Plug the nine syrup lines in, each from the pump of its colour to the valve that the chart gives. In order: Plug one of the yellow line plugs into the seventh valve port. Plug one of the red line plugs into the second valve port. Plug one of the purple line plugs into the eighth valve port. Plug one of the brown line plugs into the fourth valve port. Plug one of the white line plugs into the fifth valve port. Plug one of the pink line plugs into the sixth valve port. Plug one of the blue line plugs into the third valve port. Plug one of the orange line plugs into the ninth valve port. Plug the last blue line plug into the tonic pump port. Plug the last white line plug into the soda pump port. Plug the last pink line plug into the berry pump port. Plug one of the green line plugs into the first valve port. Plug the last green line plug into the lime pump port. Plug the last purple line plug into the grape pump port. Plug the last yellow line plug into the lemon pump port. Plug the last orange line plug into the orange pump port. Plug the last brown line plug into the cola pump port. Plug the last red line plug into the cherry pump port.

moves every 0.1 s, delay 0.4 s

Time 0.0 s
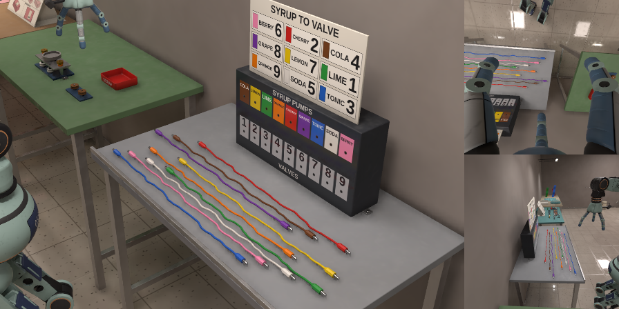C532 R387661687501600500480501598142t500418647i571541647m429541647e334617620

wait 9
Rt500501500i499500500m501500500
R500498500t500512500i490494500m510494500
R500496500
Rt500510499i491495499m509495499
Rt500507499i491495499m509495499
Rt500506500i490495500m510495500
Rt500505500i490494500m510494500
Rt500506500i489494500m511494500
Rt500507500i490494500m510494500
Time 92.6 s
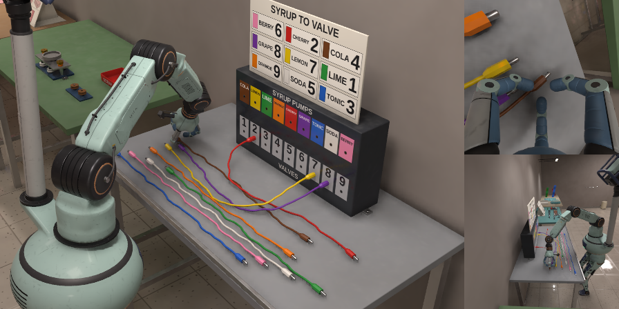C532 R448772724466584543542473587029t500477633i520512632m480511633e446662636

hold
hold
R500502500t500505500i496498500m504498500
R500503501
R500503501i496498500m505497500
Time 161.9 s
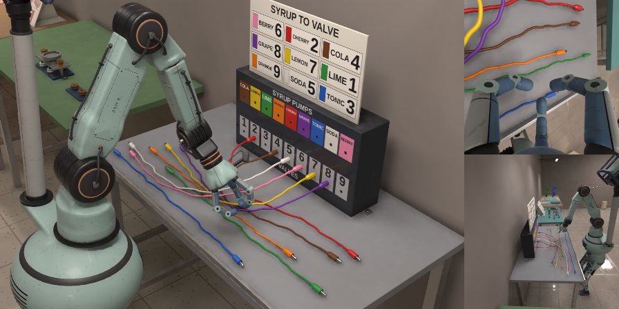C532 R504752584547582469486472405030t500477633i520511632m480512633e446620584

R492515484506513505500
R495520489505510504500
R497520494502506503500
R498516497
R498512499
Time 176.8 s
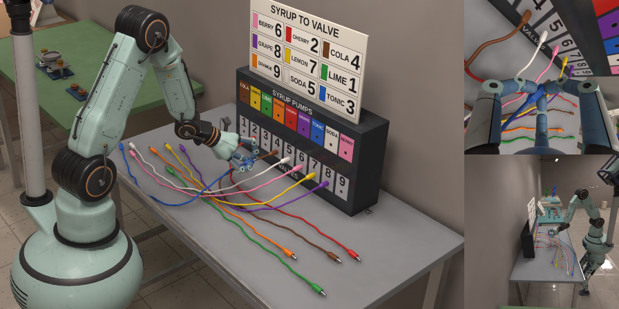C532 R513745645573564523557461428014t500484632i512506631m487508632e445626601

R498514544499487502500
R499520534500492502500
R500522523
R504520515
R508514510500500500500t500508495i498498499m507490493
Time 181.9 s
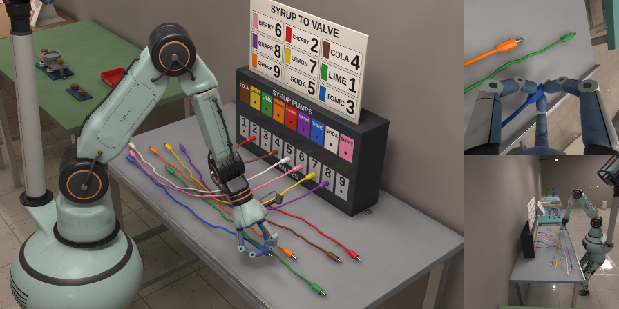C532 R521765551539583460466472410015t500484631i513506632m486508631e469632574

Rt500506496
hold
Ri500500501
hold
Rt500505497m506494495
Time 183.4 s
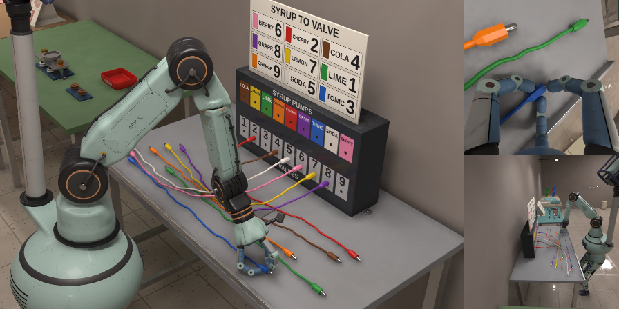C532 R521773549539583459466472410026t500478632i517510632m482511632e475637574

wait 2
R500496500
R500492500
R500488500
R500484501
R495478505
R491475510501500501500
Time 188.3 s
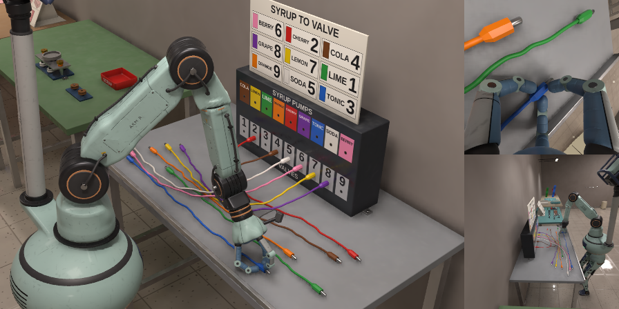C532 R519774552536584458462473412023t500481630i518511632m484510631e475638576

hold
Rt500499501
hold
Rt500504502i497498501m503497501
R500501500t500504501
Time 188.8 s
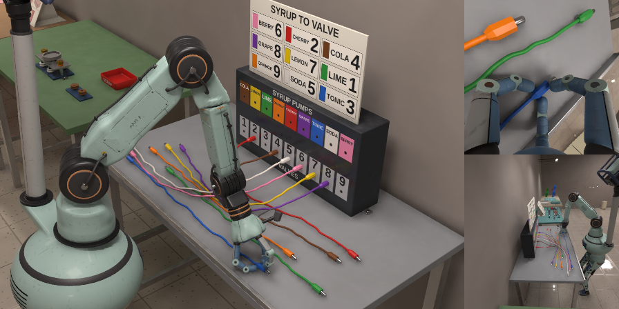C532 R518774552536584458462472412027t500479631i519511632m482512632e474637577

R500502500t500504501i497498501
R500503500t500504500i496498500m504497500
R500504500t500504500i500500501m504497500
Rt500499500i499500500m501499500
R500505499t500500498i496498498m503498497
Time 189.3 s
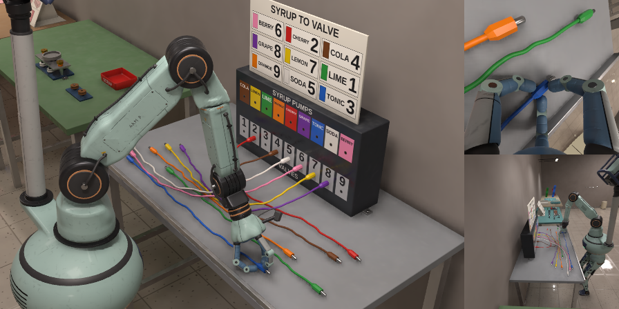C532 R518774552536584458462473412021t500482633i517510633m484509633e474637577

Rt500501498i494497497m504497496
Rm503497497
hold
hold
hold
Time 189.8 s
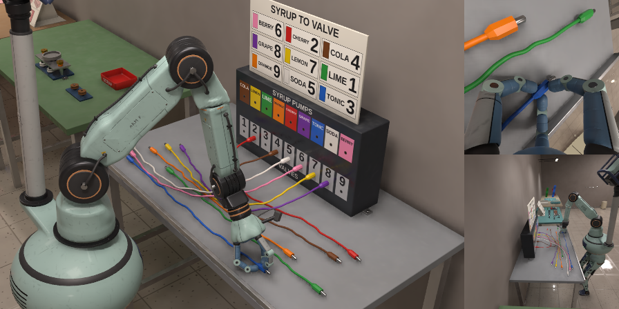C532 R518774552536583458462473412019t500484632i517510632m487509632e474638577

R500498500494500496500i497498500
R499492501488500490500t500502499
R499487501485501488500t500503499m503496499
R498484501485501487500t500504498i499499500m504496498
R498485501485500488500t500505498i498498500m505495497
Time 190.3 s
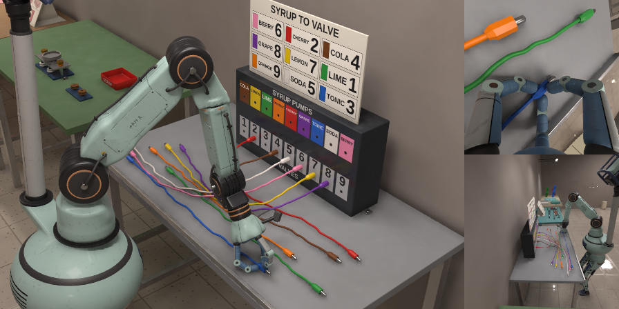C532 R518774552538581456461471413016t500484632i514508630m487509631e475638578

R499484502486499488500t500506497i497498499m506494496
R499478508490494492500i496498499m506493495
R498473517495488495500t500507496m507493494
R497478529499485499500i497498499m508492494
R496485540500483501500m508491493
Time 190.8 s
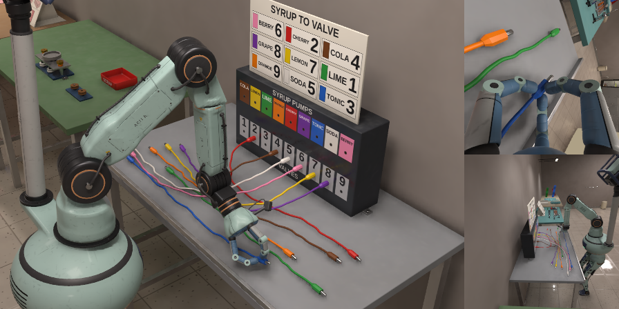C532 R518765553554557438453459422014t500484632i512506630m487508632e475643589

R497489547501483502500
R497492547501484502500t500507495
R497492548501483502500t500508494i497498499m509490491
R497493547502483503500t500509494i496498498m510489490
R497492547502483503500t500510493m511488489
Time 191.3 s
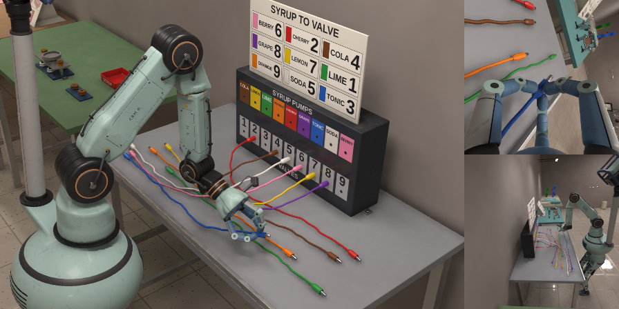C532 R517754570571553454475457413012t500485632i511506630m487508633e464635594

R497492547501483502500
R498492547501483502500i497498499
R498492548501483503500
R498492547501483503500
R497492547500483503500
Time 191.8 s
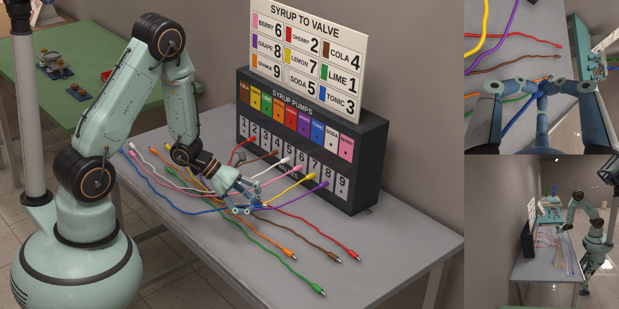C532 R515750597579557478505458409012t500485632i510505629m487508633e453629598

R498492548500483503500i498499501m510487489
R498494548501482503500
R498496547500483502500
R498497547500483502500
R498499548500483503500
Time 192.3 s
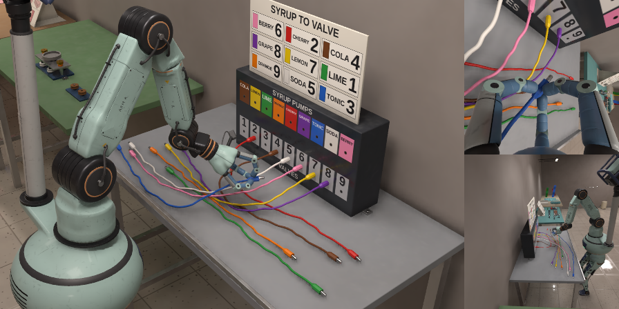C532 R514746624579561503535459416012t500485632i510505629m487508633e446626599

R498500548500483503500i500500501m510486488
R498500548500483503500
R498501548500483503500
R498507546499484502500
R499514543499486502500
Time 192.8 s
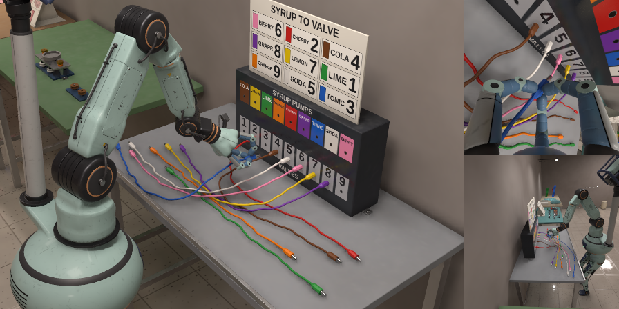C532 R513745651571565527561461431012t500484633i509505630m487508633e445627602

R500520534500492501500t500510492i501500502
R501523524
R504519515
R508513509t500509493i502500502m510489490
R509508506t500508494i502501501m509490491
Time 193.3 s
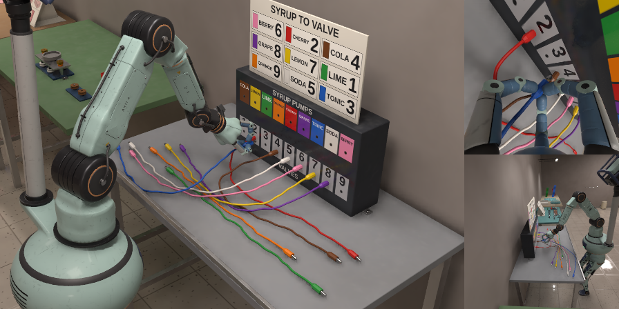C532 R511751675561568542577462449012t500484633i509505630m487508633e449634610

R508505505i502501501m508491492
R507502505t500509494m509490491
R506500505
R504500503
R503500502500499500500
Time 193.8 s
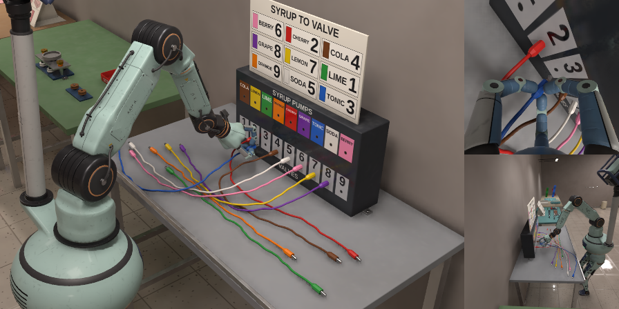C532 R515757680560567542578463449013t500484632i512506631m487508633e452641616

hold
hold
hold
hold
hold
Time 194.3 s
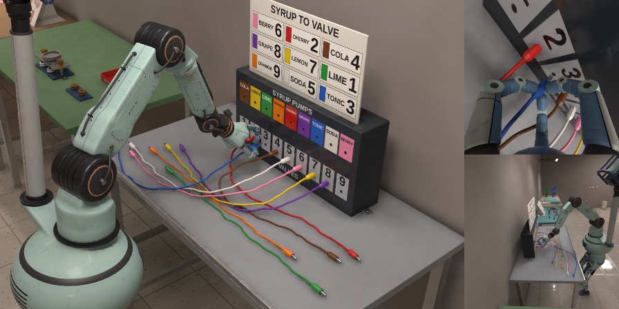C532 R517758682560567543578463450014t500485632i512507632m487508633e453642616

R502501500499500502500
R504502500498499503500
R506502500498499503500
R505502500
R504501501499500501500
R503501501
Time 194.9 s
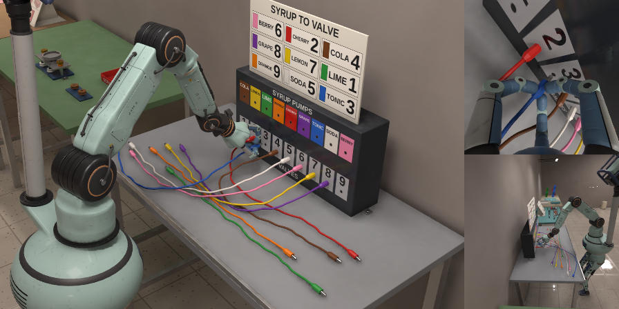C532 R518758682558569542579464451014t500485632i512507632m487508633e454642616

R503501501
R503501501
R503500502
R503500502
R502500502
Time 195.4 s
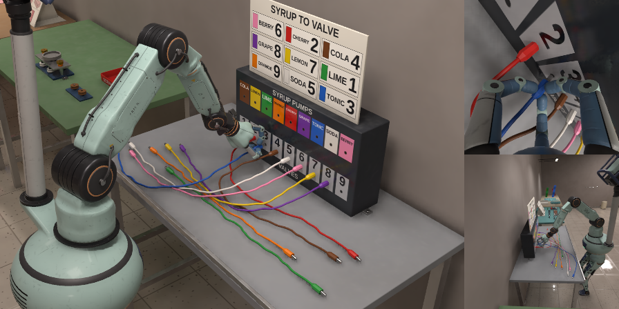C532 R520759682557571541580464452014t500485632i512507632m487508633e455643616

hold
Ri499499500
Ri498499500m510488490
Rt500510493i496497498m511487488
R501500501501500499500
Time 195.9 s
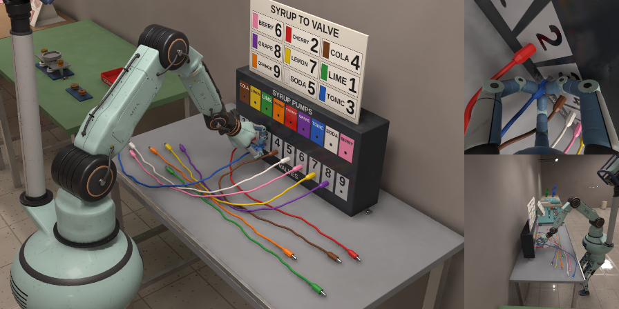C532 R521759683557571541580464451014t500485632i512507632m487508633e456644616

R502500502502500497500m511488489
R503500502504500494500i497498499
R504500502506500492500
R504499502507500491500t500510494i490495493m513492491
R504499502507500491500
R503499502
R502500502502500497500
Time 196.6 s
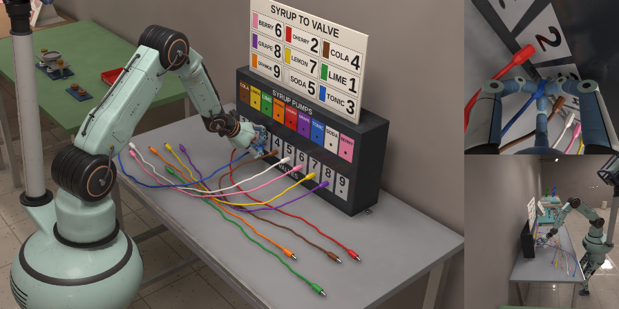C532 R522759684561566544578462450013t500484632i511505631m487508632e456645617

hold
hold
R503500502500500500500
Rt500511494i495498497m513491490
R502501500t500507496i499500500m509494493
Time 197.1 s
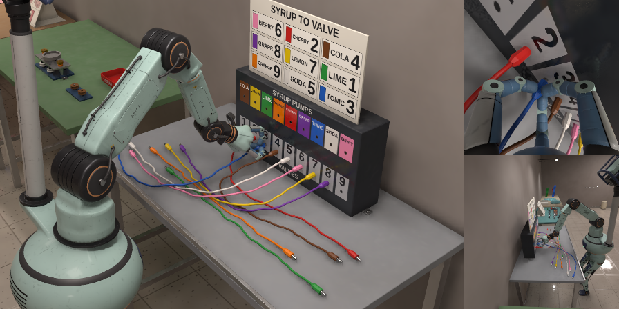C532 R522758684567556549574458447010t500484632i507504628m487508633e457647619

R501502499t500499498i507504503m500499497
R501503499t500493501i512507505m494502500
R501503499500500499500t500492501i513508505m492503500
R500503499504500494500t500493501i508505503m491503501
R499504499508500489500t500495500m493502501
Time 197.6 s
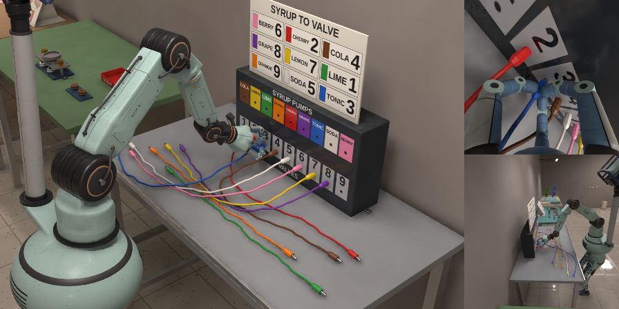C532 R522758684567556549574458447010t500485633i507504628m488509633e457647619

R499505500510499487500m494502501
R499505499510499486500m495501501
R499505498511499485500
R498505499510499487500t500501500
R499505499507500491500t500501500m497499501
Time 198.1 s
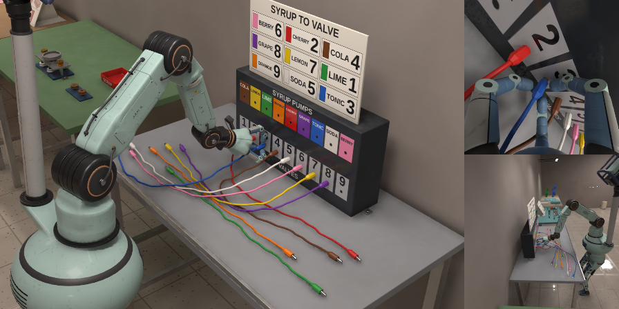C532 R522759684572545553570455444030t500476633i519511633m481512632e459653622

R500504499503500496500
Rm498499501
Rm498498501
Rt500505500i496497500m503497500
R500502500m504497500
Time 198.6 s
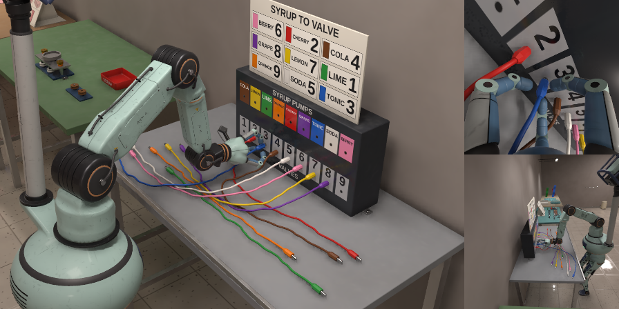C532 R522760684578521559561451438031t500476633i520511633m479513633e462662627

Ri496497500m505497500
Rt500504500i495498500m504497500
R501501501i495498500m504497500
Rt500504500i495498500m504497500
Rt500504500i500500499m505497500
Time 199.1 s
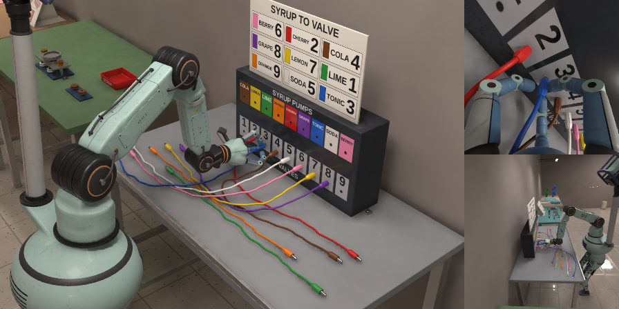C532 R522760684577521559561451438022t500481633i516509633m483510633e461662627

Rt500504500m505497500
Rt500499500m505497499
R503501502t500502498i494497497m504498497
R504500503t500506495i488493493m509495492
R505500503t500511493i484491489m514493488
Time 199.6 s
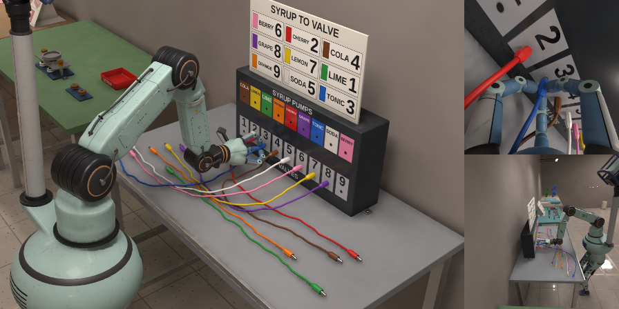C532 R521760684578521559561451438014t500486633i515509633m488507634e461663627

R505501504t500511493i483490489m514493488
R506501505m514493489
R507502505
R508502505
R508502505
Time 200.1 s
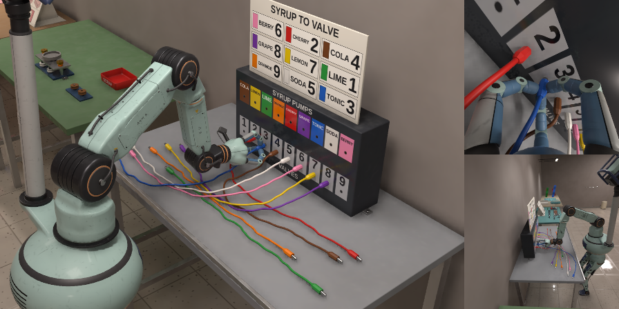C532 R522760684578521559560451437012t500487632i514508632m489505632e461663627

R509502506
R510502507
hold
hold
hold
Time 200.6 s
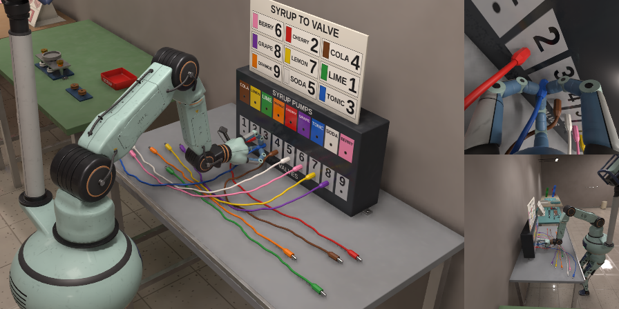C532 R523759685578520559560451437011t500487631i514508631m489505631e462663627

hold
R503502502t500508496i486492492m512495492
R500502499t500501498i493496496m504499496
R500502499t500493501i502501499m495504500
Rt500491501i506503500m491506501
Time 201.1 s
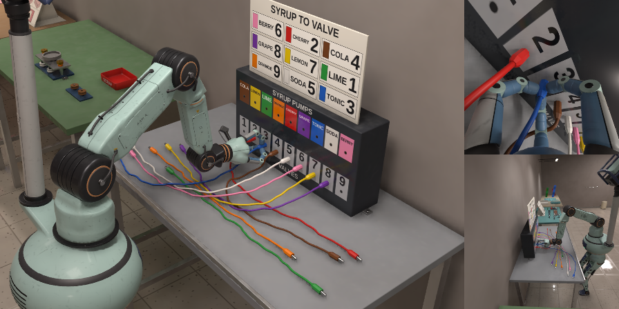C532 R523759685578520559560451437011t500487631i514508632m489505631e462664627

R499497499t500491502m491507502
R497492497t500495501i505503501m491505502
R494486495t500498500i502501501m493503501
R491481492
R485476488
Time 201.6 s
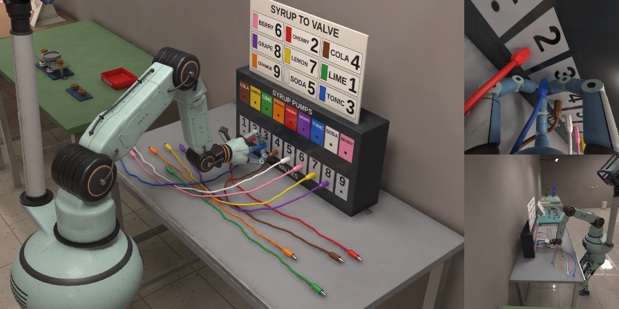C532 R523759685578521559561451438026t500479633i518510632m483510632e461663627

R481476483500501501500
R489481475498506503500m502499500
R500488467496512506500m503498499
R506493464495516509500t500501500m503498499
R507495463495517510500
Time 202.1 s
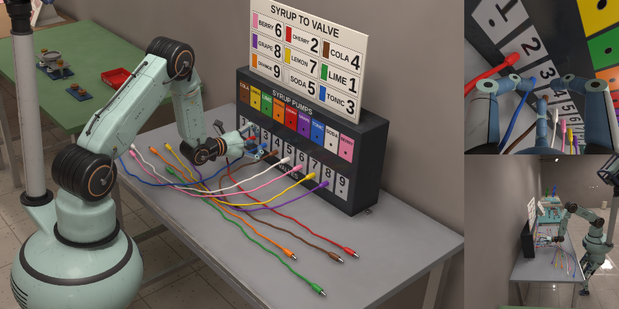C532 R516749679578521559561451438033t500477633i520511633m477513633e457651623

R506498463496516509500
R507499462496516509500m501500500
R507500462497517510500
R507499463498517511500
R507499463498516511500
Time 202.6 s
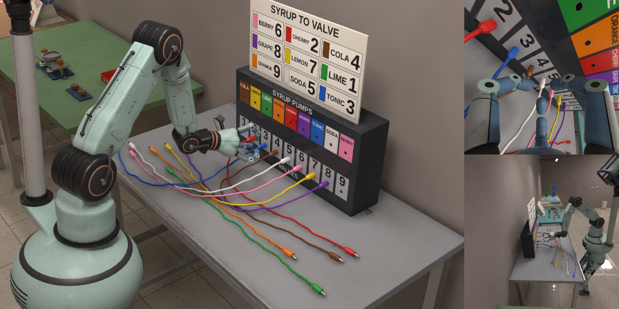C532 R518745660586537536550453427030t500477633i520511633m479512632e451639615

R508499462498516510500
R508499462499517510500
R508499463500516511500
R508499463500516511500
R508499463500516510500
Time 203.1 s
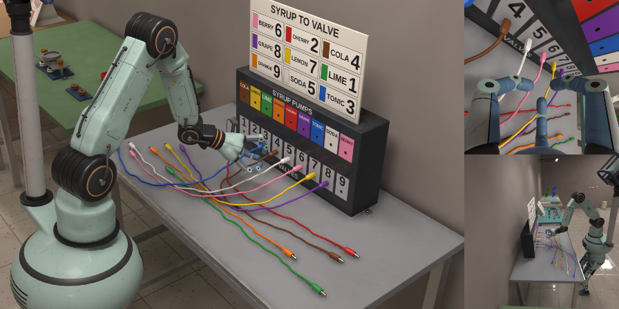C532 R522745638584553508535458416030t500478633i520511633m480512632e450631606

R508500464501516510500
R508500463502516510500
R508501462503516509500
R508504463503515509500
R508506463504515509500
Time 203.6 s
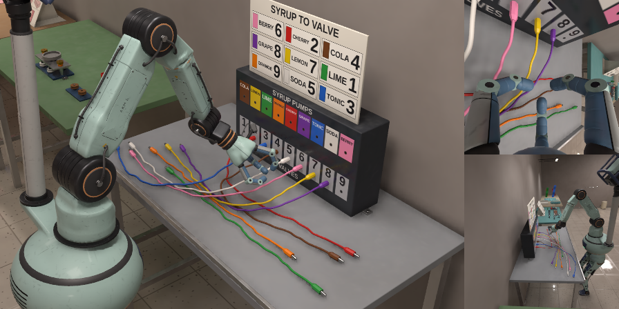C532 R526745617571569485516464408030t500478633i520511633m480512632e450627597

R509507464504516509500
R509508463505516509500
R509509462505516509500
R508508462505515508500
R508509463506515507500
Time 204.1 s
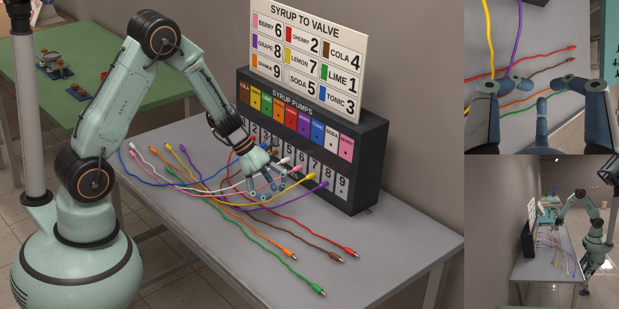C532 R530748596551581472494471405030t500478633i520511633m480512632e455626588

R508510464507516507500
R507513467507515507500
R505518475505511505500
R503522484503508503500
R502520492502504501500
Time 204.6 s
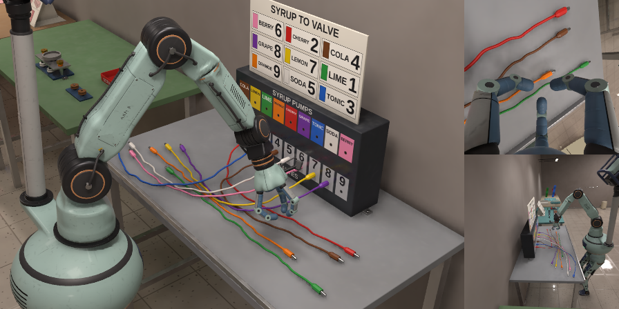C532 R534754576529591470470479407030t500478633i520511633m480512632e463628580

R501516496
R500512499
R499509500
R499506500
R500502500
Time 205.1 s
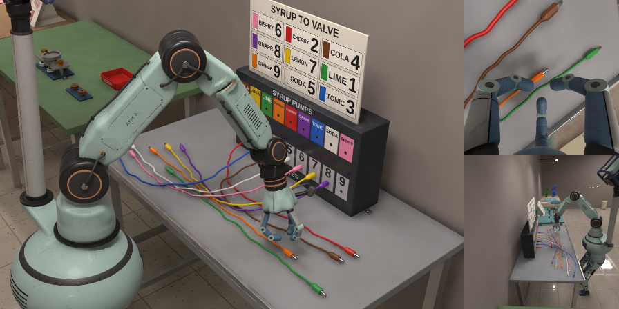C532 R535764568521594473459483410030t500478633i520511633m480512632e471634576

hold
hold
R500500500
R500502500
R501504499
R501505499
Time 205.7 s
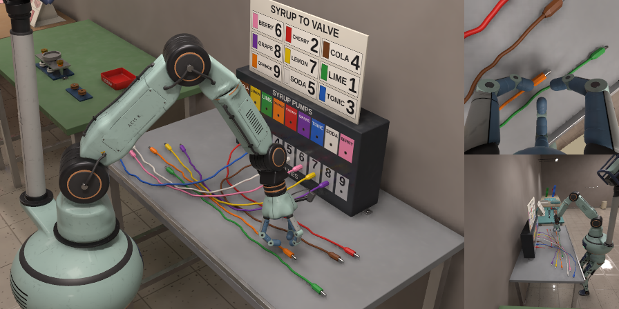C532 R535766568521594473459483410030t500478633i520511633m480512632e473636577

R501505499500499500500
R501505499
R501505499
R502506499
R502505499500499500500
R501505499
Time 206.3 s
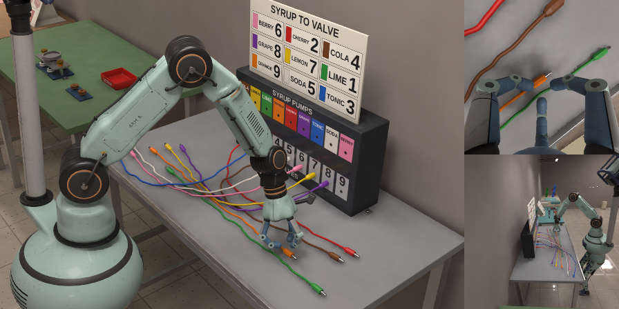C532 R535768567521594473460483410030t500478633i520511633m480512632e474637577

R501505499
R501505499
R501505499
R500505500500499500500
R500505500
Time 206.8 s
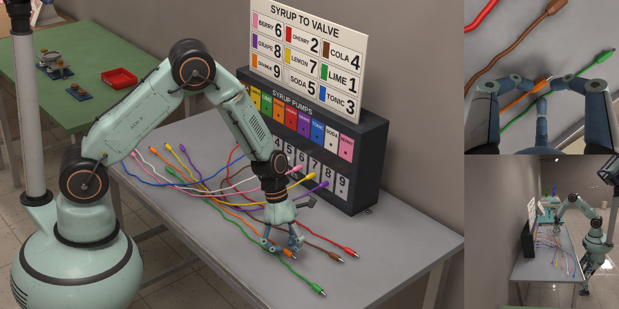C532 R536771567521594473461483410030t500478633i520511633m480512632e476639576

R500505500
R501505500
R501505500
R500500500
hold
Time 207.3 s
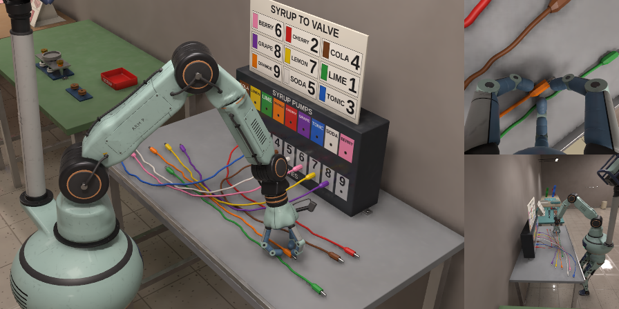C532 R536774566521594473462483409030t500478633i520511633m480512632e478641577

Rm499499502
hold
hold
Rm499499501
Rt500504500i495498500m503497501
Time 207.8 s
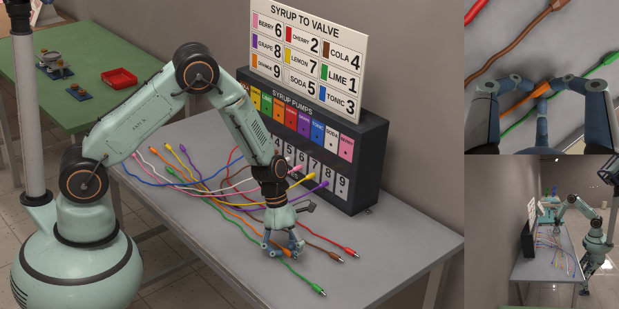C532 R536775567521594473462483409030t500478633i520511633m481512632e478641577

Rt500505500m504497500
R501501500i495497499m504497500
Rt500504500i500500499m505497500
Rt500504500m504497500
Rt500498500m504497500
Rt500500499i498498499m502499499
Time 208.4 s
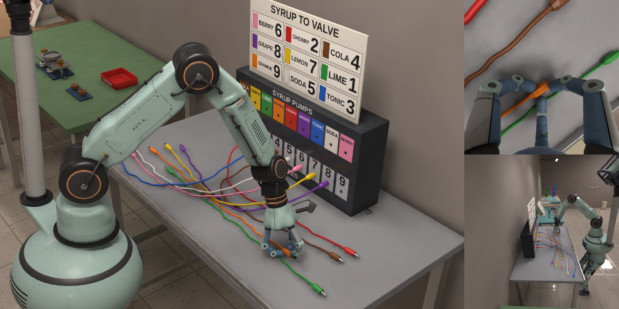C532 R536774567521594473462483409021t500482633i516510633m484510633e478641577

Rt500503498i494496498m504497497
Rt500505497i493496497m505497496
hold
R500502500
hold
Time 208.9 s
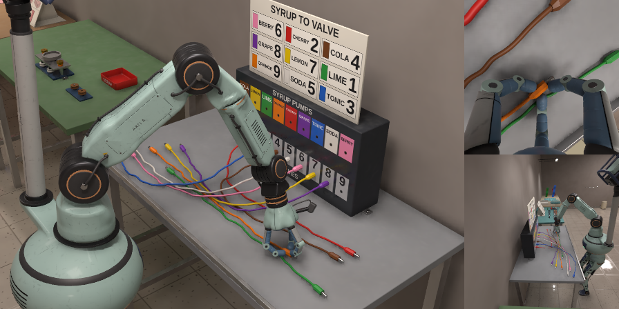C532 R536775567521594473462483409018t500483633i516509632m488508632e478641577

hold
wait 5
R500496500t500505497i495496497m505496496
R501491500t500507496i492495496m507494495
R504487497m508494494
R508486494500499500500
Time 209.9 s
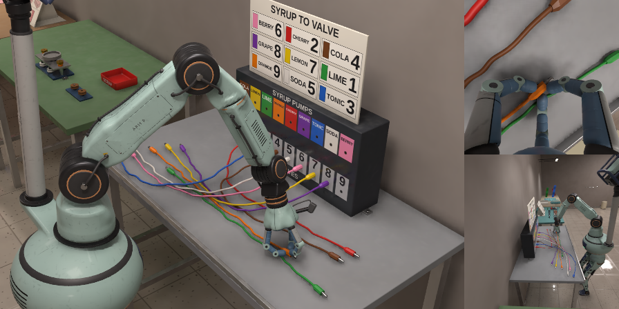C532 R536775567522594473462483409016t500483633i514509631m488508632e478641577

R516491488500497500500
R523496483500496500500
R525499481500496500500
R526499481500496499500
R524501482500496499500
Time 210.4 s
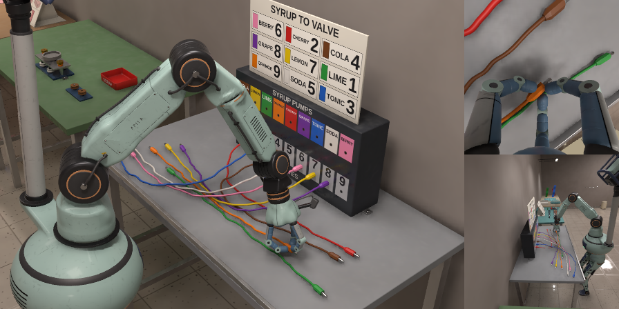C532 R539769565522594473463483409014t500483633i511507630m489508632e477639574

R519504485500496500500
R512507491
R505509497
R501509499
R500509500
